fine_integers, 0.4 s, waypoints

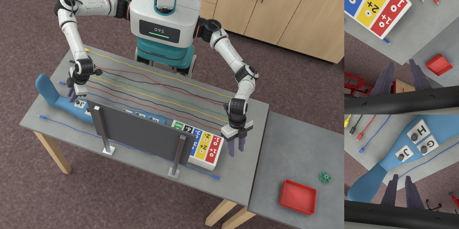R 550 -307 178, 12 -38 -92, 80 59 -14, 20. L 604 490 219, 25 27 -93, -72 70 1, 41. Base. Camera 1198 262 1449, -48 -6 -87, -26 96 8
54996,-30672,17826,12466,25455,-4225,1955,60364,49016,21887,-10823,25688,2155,4101,0,0,0

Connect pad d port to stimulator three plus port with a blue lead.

60181,-40956,9584,16847,20904,-5704,1955,65293,45637,21954,-10799,25568,2152,4101,-2,-1,-1
